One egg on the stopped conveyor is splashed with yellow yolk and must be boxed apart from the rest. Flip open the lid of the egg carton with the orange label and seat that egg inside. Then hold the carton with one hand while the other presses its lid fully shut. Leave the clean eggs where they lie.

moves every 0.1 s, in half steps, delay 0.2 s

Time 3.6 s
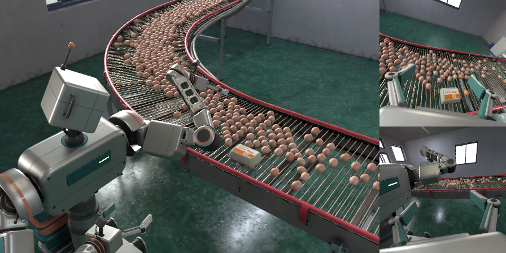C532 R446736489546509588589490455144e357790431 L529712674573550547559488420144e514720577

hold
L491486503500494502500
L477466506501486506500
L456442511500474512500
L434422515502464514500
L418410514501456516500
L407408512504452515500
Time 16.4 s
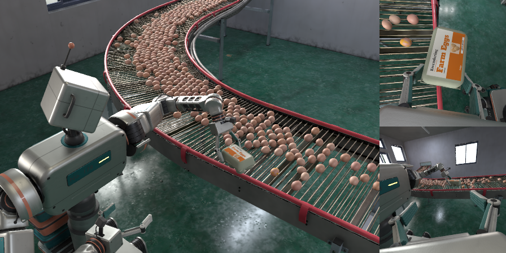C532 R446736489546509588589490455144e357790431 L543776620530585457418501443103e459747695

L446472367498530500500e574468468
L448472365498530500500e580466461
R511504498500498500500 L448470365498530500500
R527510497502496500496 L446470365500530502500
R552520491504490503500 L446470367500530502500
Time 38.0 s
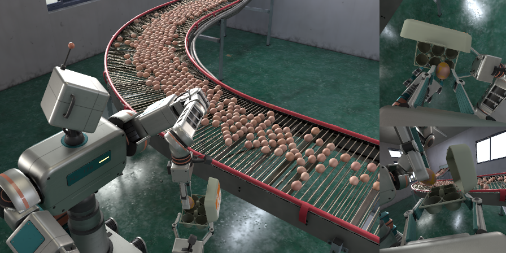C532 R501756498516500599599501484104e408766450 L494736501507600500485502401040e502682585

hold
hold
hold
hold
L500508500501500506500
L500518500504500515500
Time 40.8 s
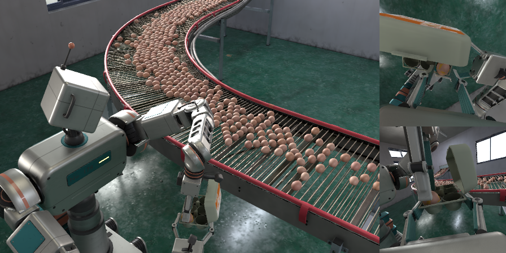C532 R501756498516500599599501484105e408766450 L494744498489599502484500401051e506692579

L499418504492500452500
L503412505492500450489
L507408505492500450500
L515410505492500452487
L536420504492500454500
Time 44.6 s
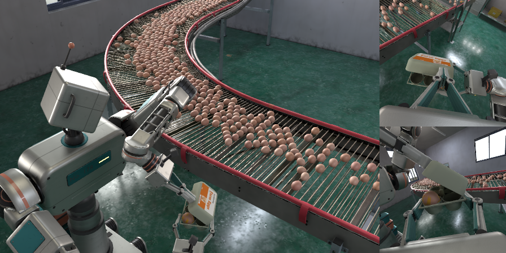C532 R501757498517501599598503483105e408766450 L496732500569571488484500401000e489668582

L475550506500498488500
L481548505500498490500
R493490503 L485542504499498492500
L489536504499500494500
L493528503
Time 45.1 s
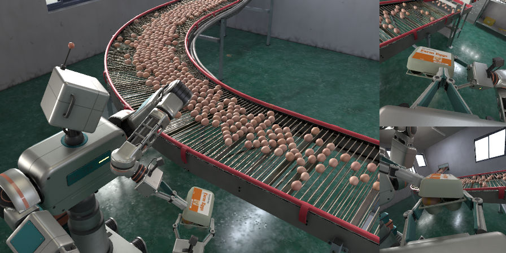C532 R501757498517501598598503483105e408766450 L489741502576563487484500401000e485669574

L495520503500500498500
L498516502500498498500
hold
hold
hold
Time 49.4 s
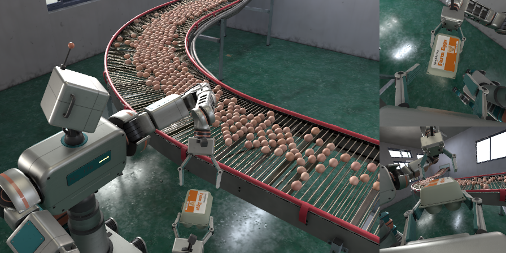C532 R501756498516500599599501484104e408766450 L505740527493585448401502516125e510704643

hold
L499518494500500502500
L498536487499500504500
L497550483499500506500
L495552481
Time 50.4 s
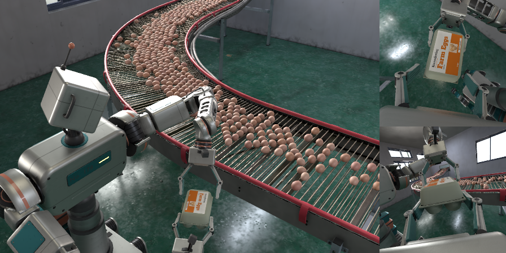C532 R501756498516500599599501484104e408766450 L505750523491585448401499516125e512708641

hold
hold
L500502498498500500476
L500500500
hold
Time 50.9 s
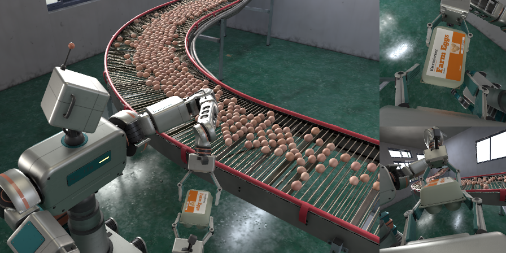C532 R501756498516500599599501484104e408766450 L504754520490585448401498516125e514709638

hold
hold
hold
L500500500500500500496
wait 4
R500500500500500500525
hold
hold
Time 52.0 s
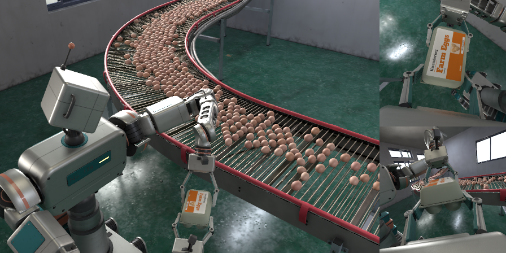C532 R501756498516500599599501484103e408766450 L504755520490584447401499516103e514710639

hold
hold
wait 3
R499500492
R496500479
R495500469
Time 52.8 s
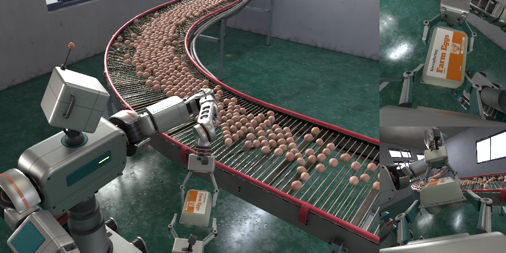C532 R501756498516500599599501484129e408766450 L504755520490584447401499516103e514710639

R494500464
R495498471
hold
hold
hold
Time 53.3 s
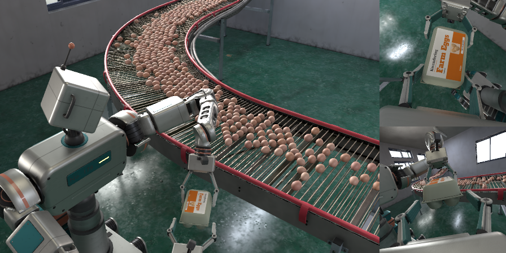C532 R500756493516500599599501484129e408764448 L504755520490584447401499516103e514710639

hold
R496502477
R492500454 L502500502
R489500425 L507504519500496500500
R485500410 L515508541500492500500e487506542
R486498414 L528514574500484500500
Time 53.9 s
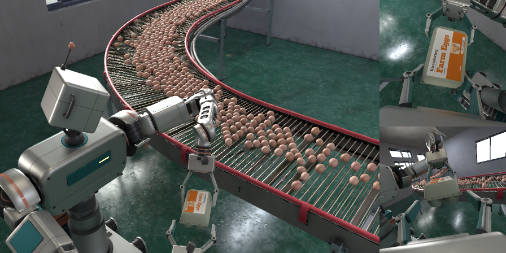C532 R499756490516500599599501484129e407763447 L504755520490584447401499516103e514710639

R487498433 L538520598500480500500
R493498458 L547524618500474500500
L551528627500472500500
L550528632502472500500
L550528632502472500500
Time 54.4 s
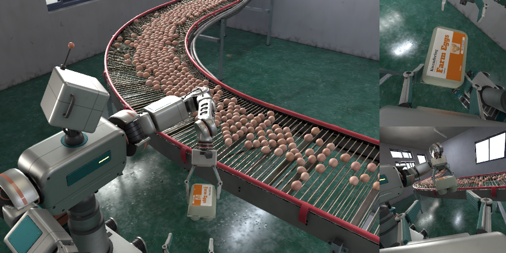C532 R497756475516500599599501484129e409753445 L510758534496584446400499506103e508715653

L552528633502472500500
R500500498 L552528633502470500500
L552530635502470500500
L552528635502470500500e412570572
R498500500 L552528635502470500500e414570564
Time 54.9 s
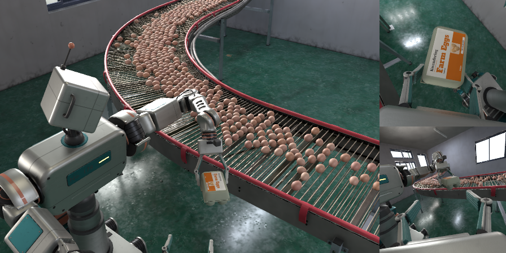C532 R497756474516500599599501484129e410752445 L520763560507584446401499486103e494728675

L552528633502470498500e416566554
L552530633502470500500e414558550
L552528633502472498500e418546543
L552528635502470500500e423542533
L552528635502470500500e426538530
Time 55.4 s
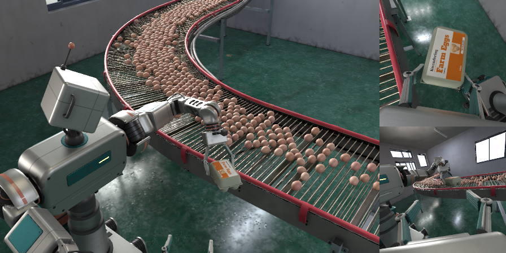C532 R496756474516500599599501484129e410752445 L530769587517584449406499466103e477742688

L552528635502470500500e430528527
L552528635502470500500e437522522
L552528635502470498500e440522518
L552528635502470498500e449520514
L552528635502470498500e458512511
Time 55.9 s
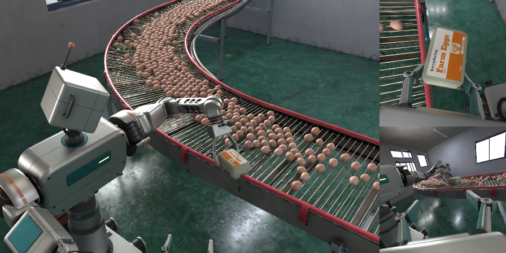C532 R496756474516500599599501484129e410752445 L540775614527585454415499448103e462749694

L552530635500470498500e462508510
L552530635500470498500e473508505
L551534631500472498500e477508504
L543544615502474498500e479512503
L535560593502480498500e486516500
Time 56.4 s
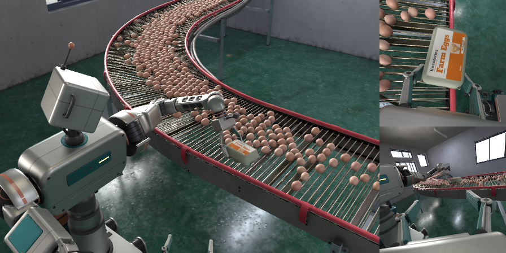C532 R496756474516500599599501484129e410752445 L551780640536585461427499432103e453752696

L522574559502486500500e484526497
L513580531
L506570513
L501554504
L500540500
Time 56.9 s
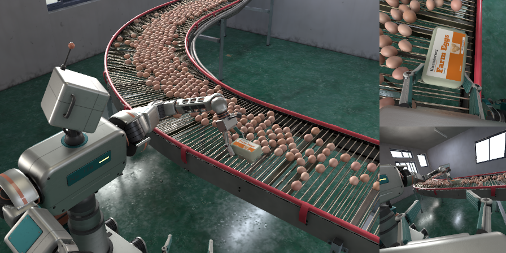C532 R496756474516500599599501484129e410752445 L557792658540585466436500423103e450755696

R500500500 L498532500
L498522500
L498512500498500500525
L500504500
hold
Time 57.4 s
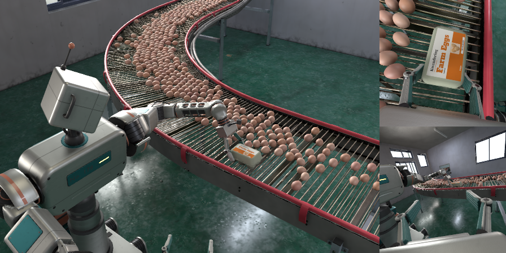C532 R496756474516500599599501484129e410752445 L558801658541585467437500423103e449757696

hold
hold
hold
L498498500
L493484507
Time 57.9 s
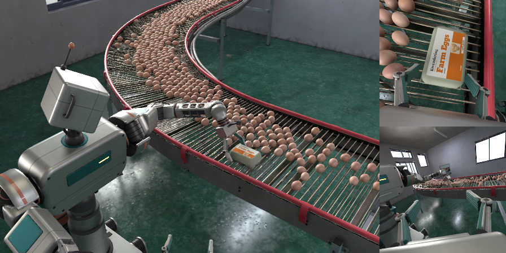C532 R496756474516500599599501484129e410752445 L558801658541585466436500423128e449758696

L483468513e487496504
L476448520e481490507
L470434523e478486508
L469422525e478478510
L469414525e482472513
L472410524e486470510
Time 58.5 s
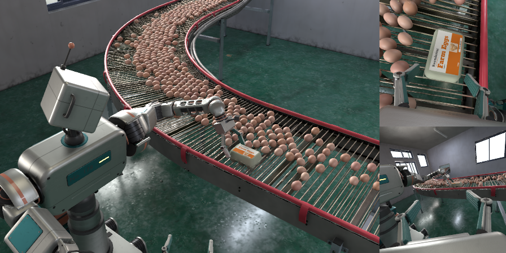C532 R496756474516500599599501484129e410752445 L554795661541585466437500423128e446757697

L474412520e490468508
L479428515e495474507
L486446510
L493468507
hold
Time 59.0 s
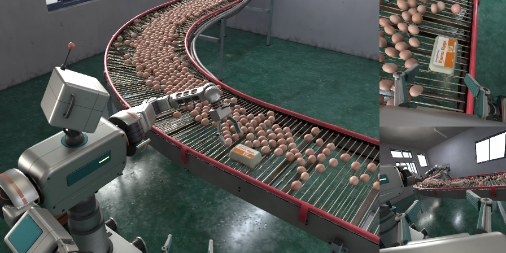C532 R496756474516500599599501484129e410752445 L549778665541585466437500423128e443751698

hold
L500498500
hold
hold
hold
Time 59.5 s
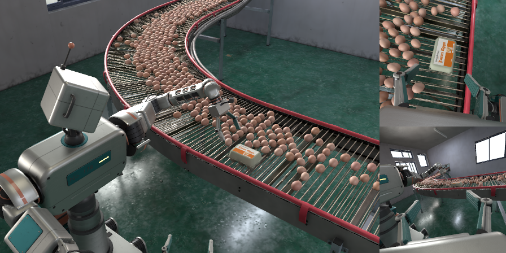C532 R496756474516500599599501484129e410752445 L548774666541585466437500423128e443749699

hold
hold
hold
hold
hold
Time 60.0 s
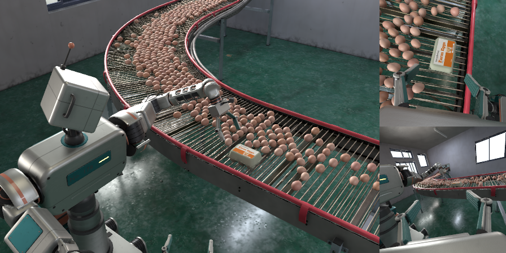C532 R496756474516500599599501484129e410752445 L548774666541585466437500423128e443749699

hold
hold
hold
hold
hold
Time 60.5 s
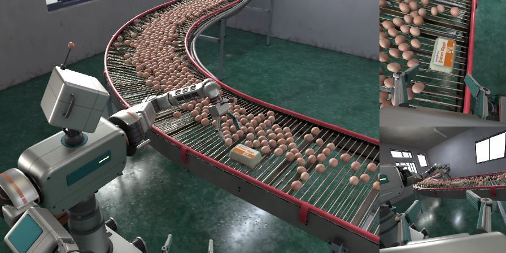C532 R496756474516500599599501484129e410752445 L548774666541585466436500423128e443749699

done
